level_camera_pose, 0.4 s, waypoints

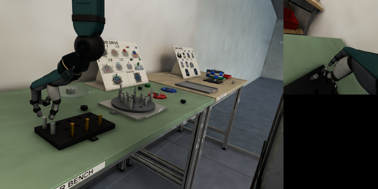R -250 238 523, -3 100 1, -98 -3 19, 11, tips 15 29 124, 15 65 126, 6 44 75. Base. Camera 297, 3 27 96, 99 -12 0
R437559381497600501402497519011t500500500i500500500m500500500 B500500500

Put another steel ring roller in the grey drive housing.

R437562380496600500402496519011
